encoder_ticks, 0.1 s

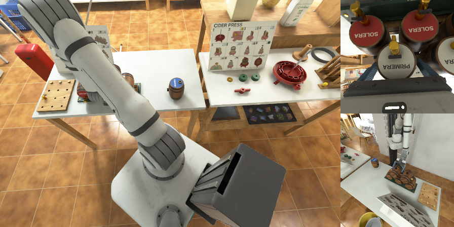R joints 7 47 125 47 -52 -7, 588 -200 161, 54 -66 -52, 78 63 1, 108. Torso joints 600. Base. Head -55 61. Camera -38 96 833, 28 -40 -87, -82 -57 0
2132,2577,3467,2588,1451,1971,108,600,0,0,2048,1422,2741

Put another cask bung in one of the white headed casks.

2106,2545,3504,2612,1445,1972,108,600,0,0,2048,1422,2741
